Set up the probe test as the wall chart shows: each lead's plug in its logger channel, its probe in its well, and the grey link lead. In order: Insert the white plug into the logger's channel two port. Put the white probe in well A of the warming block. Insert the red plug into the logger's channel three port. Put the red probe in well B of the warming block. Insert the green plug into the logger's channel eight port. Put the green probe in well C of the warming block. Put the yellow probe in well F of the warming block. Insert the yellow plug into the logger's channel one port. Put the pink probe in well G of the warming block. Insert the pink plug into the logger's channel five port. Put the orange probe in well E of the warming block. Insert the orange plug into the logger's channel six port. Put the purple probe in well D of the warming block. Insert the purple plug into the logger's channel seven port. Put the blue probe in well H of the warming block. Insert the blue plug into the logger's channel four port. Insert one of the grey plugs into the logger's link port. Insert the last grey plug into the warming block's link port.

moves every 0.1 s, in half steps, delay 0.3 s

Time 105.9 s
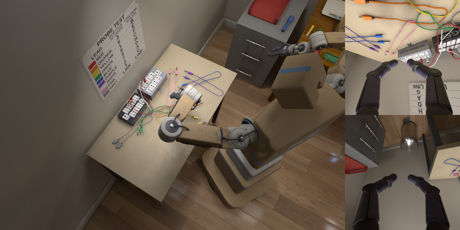C564 R649807506456573552422499437024t500479646i500520647e733745471 L503806433470576558412501453020t500518646i500482647e496742349

B515519554
B517522561
B519524567
B521526574
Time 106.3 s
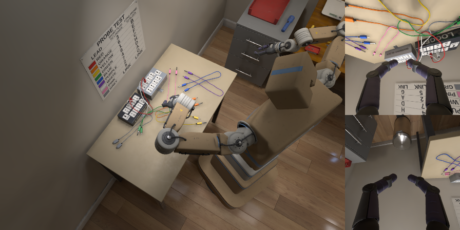C564 R626807508451573547430499428024t500479646i500520647e716745482 L490806419464576554418501443020t500518646i500482647e493742336

B521527577
B522529581
B522530582
B523531585
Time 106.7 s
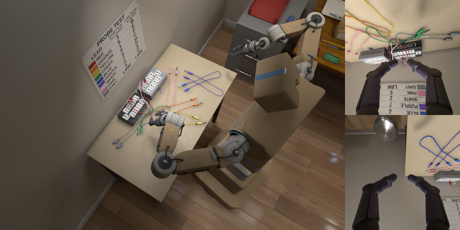C564 R580807505441573534449499414024t500479646i500520647e670744501 L468806386453576544433501426020t500518646i500482647e490742304

B523530584
B523529582
B522529581
B521527576
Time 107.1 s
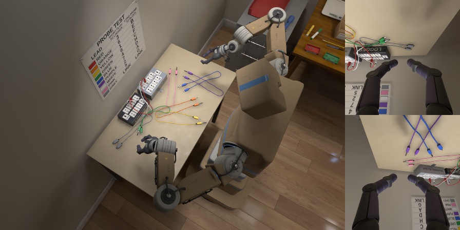C564 R540807492435573521468499405024t500479646i500520647e634744507 L455807353444576533450502413020t500518646i500482647e494742280

B520525571
B518523565
B516521559
B514518551
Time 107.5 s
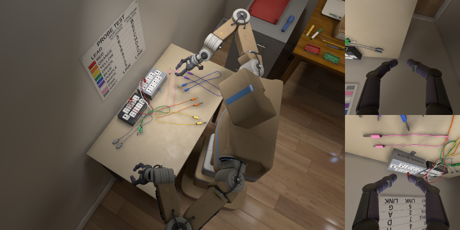C564 R500807469432573506491499400024t500479646i500520647e588744506 L450807314438576520471502404020t500518646i500482647e504742252

B512515543
B509511533
B507508524
B505505514
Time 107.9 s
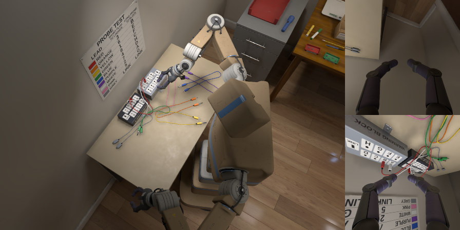C564 R475807447432573494508499400024t500479646i500520647e554744497 L452807286436576509488502401020t500518646i500482647e516742233

hold
hold
hold
hold
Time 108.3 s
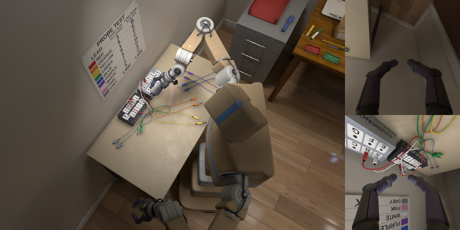C564 R467807438433573490514499401024t500479646i500520647e540744492 L453807276435576505494502400020t500518646i500482647e522742226

hold
R496500487496504498500 L512500502500506502500
R491504473491508493500 L524500505499514504500
R487506460478522485500 L531500508499520506500
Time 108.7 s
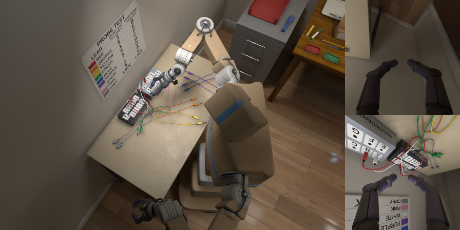C564 R467807438433573490514499401024t500479646i500520647e540744492 L453806276435576505494501400020t500518646i500482647e522742226

R481510455465538475500 L535500510499520506500
R478514453457548470500 L529500510501514504500
R476516451456552468500 L519500506
R476516449454554466500
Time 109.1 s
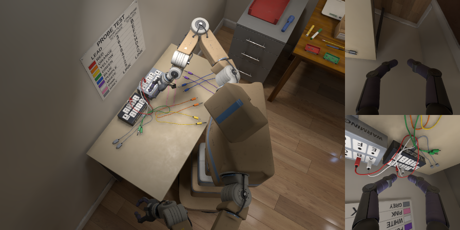C564 R465809432437577489501487401024t500479646i500520647e533742488 L458807278434574511483500401020t500518646i500482647e526744223

R477516447454556464500
R478518449456556464500e458504462
R476518449456556466500
R476520451458556464500
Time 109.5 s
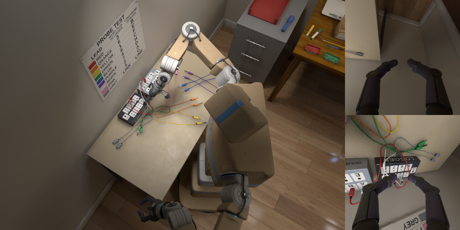C564 R460813422452586484458461418024t500479646i500520647e521739479 L461807279434573515479501402020t500518646i500482647e530746220

R476524451461558461500
R478524451463556461500
R478526451463556459500
R478530453465556459500
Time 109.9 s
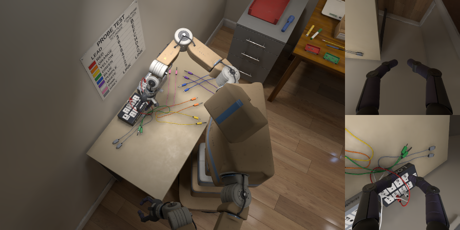C564 R454818410467590473420458457024t500479646i500520647e512742471 L461807279434573515479501402020t500518646i500482647e530746220

R480532455467554459500
R483534462472546464500
R486534468479536471500
R492528481488520484500
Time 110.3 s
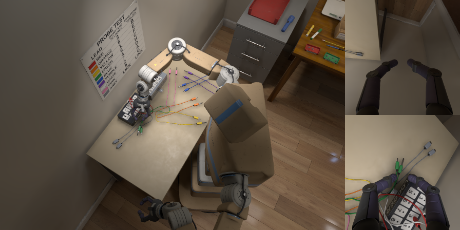C564 R449824399481590460402481503024t500479646i500520647e505750463 L461807279434573515479501402020t500518646i500482647e530746220

R497522490e490512485
hold
R502502500
hold
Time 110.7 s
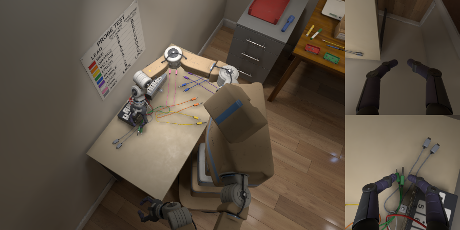C564 R447831393488587452403501526024t500479646i500520647e501758457 L461807279434573515479501402020t500518646i500482647e530746220

hold
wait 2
L504496502
hold
hold
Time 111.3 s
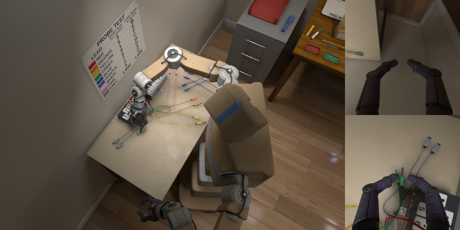C564 R446833393487586452403500526024t500479646i500520647e501758456 L461807279434573515479501402020t500518646i500482647e530746220

hold
R501510492t500505500i500495500
R498522484
R495532475t500501500i500499500
R492534471500502500500t500507498i500490497
R495534479t500501500i500499500
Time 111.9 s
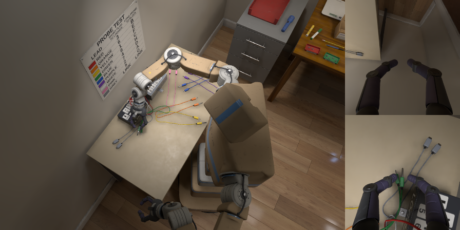C564 R446834392487587452403500526019t500482646i500518647e501758456 L461807279434573515479501402020t500518646i500482647e530746220

R497532492t500506498i500491497
R502524498t500498501i500503501
R502514502
hold
